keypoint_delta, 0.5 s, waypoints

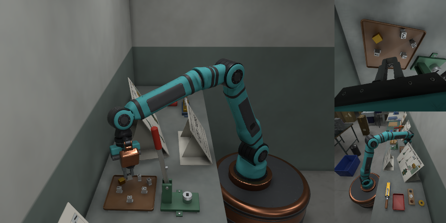R -159 713 869, 10 96 -26, 94 0 35, 16. Base. Camera 795, 0 45 89, 100 1 0

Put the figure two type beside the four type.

R548378533449497517439504489 B500500500
